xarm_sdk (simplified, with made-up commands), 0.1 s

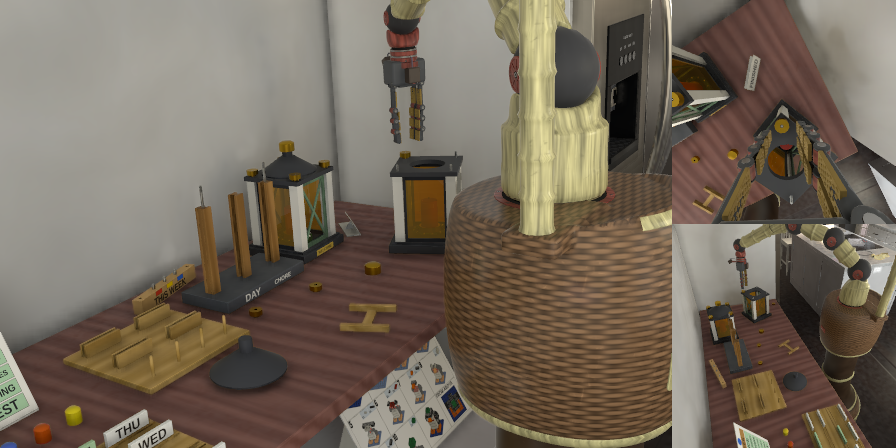R 634 -499 262, 1 0 -100, -42 -91 0, 41. Base. Camera -476 1175 697, 60 -74 -31, -79 -61 -7
arm.set_servo_cartesian([633.8, -499.3, 261.5, 179.9, -0.4, -24.6])
arm.set_gripper_position(263)
base.move(0.0, 0.0, 0.0)

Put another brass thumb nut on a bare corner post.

arm.set_servo_cartesian([607.9, -507.4, 278.9, 179.9, -0.1, -17.5])
base.move(0.1, 0.1, 0.0)
